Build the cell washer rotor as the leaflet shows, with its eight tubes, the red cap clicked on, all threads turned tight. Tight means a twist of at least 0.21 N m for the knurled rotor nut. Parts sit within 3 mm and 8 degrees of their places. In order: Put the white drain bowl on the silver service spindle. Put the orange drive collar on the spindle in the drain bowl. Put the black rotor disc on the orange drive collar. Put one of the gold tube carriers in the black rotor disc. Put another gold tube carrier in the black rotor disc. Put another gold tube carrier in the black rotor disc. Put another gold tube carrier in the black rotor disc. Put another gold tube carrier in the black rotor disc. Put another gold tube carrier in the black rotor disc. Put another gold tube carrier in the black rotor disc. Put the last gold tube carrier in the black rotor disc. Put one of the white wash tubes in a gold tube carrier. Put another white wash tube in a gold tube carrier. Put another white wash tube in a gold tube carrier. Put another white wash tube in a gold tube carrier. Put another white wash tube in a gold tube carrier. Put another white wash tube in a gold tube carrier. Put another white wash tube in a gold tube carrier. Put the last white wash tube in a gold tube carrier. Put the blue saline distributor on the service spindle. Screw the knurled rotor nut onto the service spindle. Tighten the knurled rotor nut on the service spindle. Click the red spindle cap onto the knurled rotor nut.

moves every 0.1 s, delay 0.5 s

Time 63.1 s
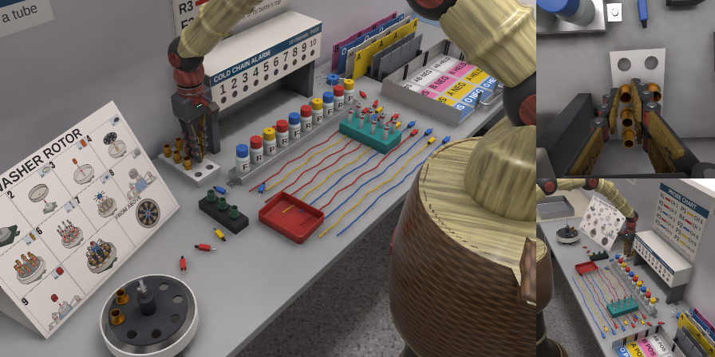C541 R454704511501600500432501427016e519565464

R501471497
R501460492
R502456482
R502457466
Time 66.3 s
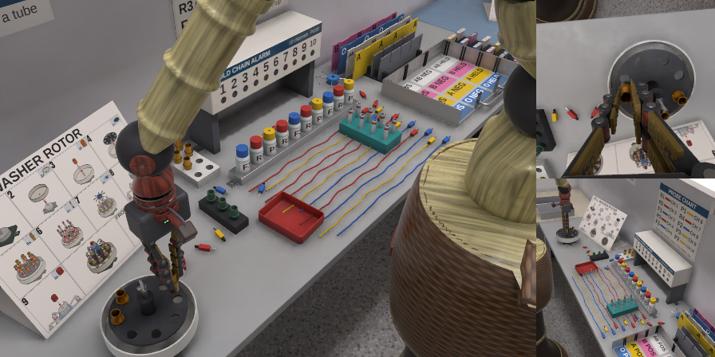C541 R457680392501600500429501430015e523528397

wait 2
R501498501
hold
R501499500
R503506500
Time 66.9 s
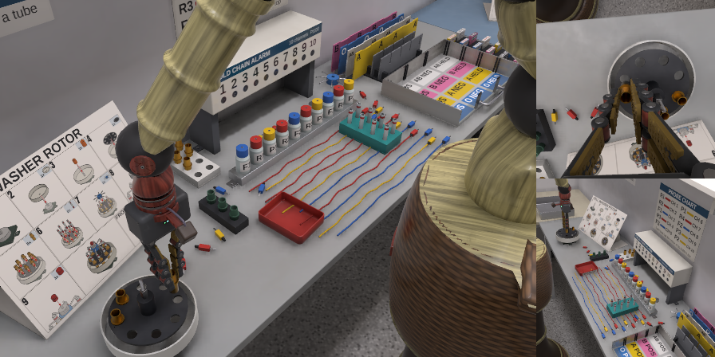C541 R457680392501600500429501430015e523529397

R504514499
R504516499
R502513499500499500500
R501506500500492500500
R502502501499484500500
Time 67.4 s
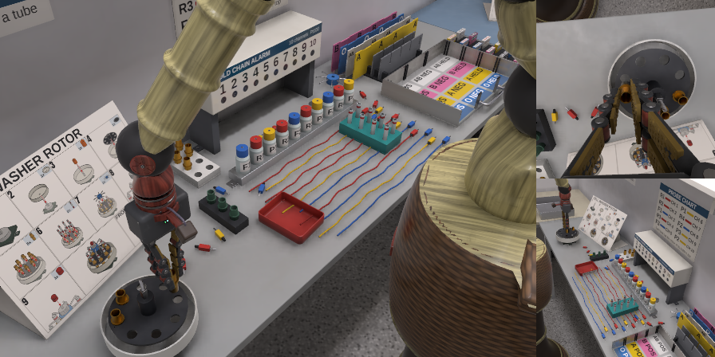C541 R457680392501600500429501430015e523529398

R502500501499480501500
R502501500500480501500
R502500500500480500500
R502500500500480500500
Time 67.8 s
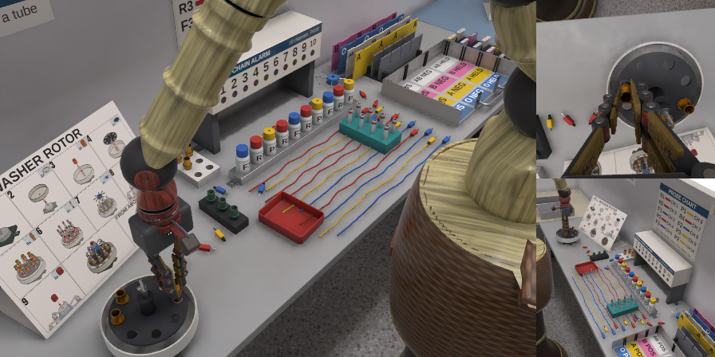C541 R457687391501600500430501429015e520533397

R501499501500480500500
R501499501500482500500
R501499501500489500500
hold
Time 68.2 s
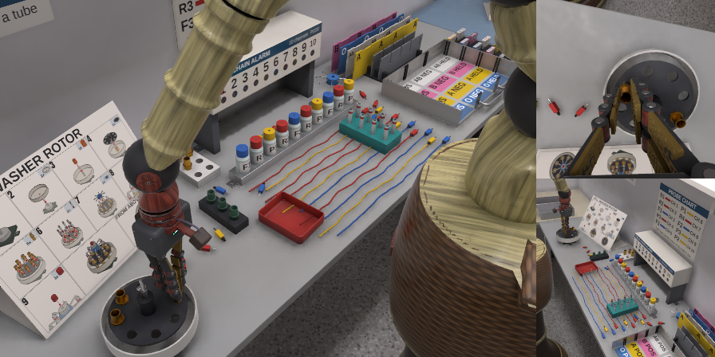C541 R457688391501600500452500412015e520533397

R502498501500499500500
hold
hold
R502505500
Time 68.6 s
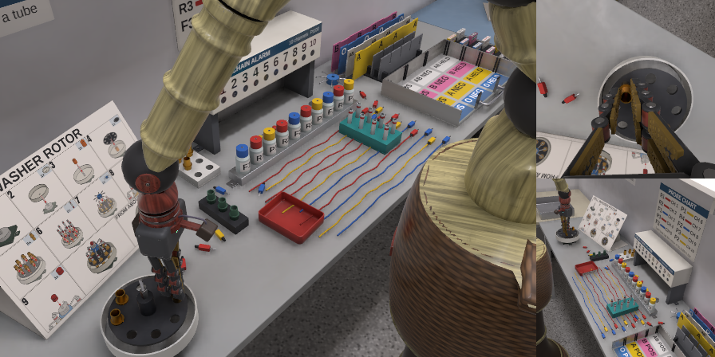C541 R457688392501600500478500403015e519534397

R501512500
R502513500
R501509500500500501510
R501503501500500501508
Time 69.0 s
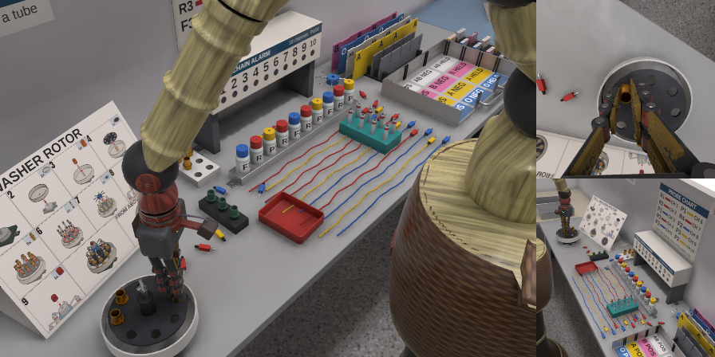C541 R457688392501600500479500402015e519534397

hold
hold
hold
hold
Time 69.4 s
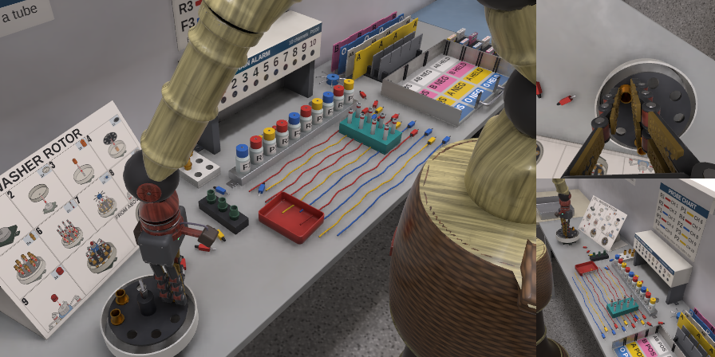C541 R457693392502600500479500402015e517537397

R501496500
R501486502
R501477508500500500506
R499476527500502500500
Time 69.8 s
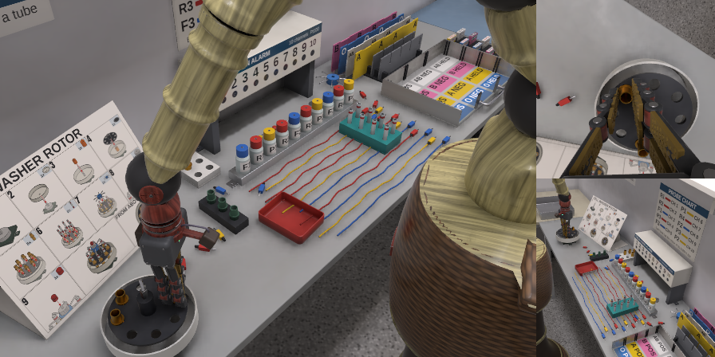C541 R458694392501600500479500402022e517537397

R498484546500503500500
R496492559500506500500
R495495564500508500500
R495497565500509500500
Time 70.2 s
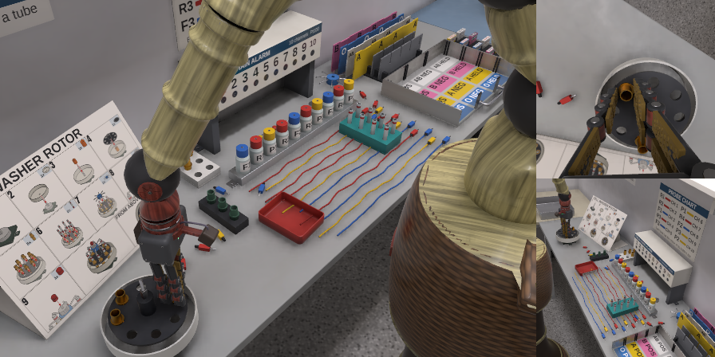C541 R457691392501600500479500402023e518536397

R496498564501510500500
R496500564501511500500
R496500564501511500500
R496501565501511500500
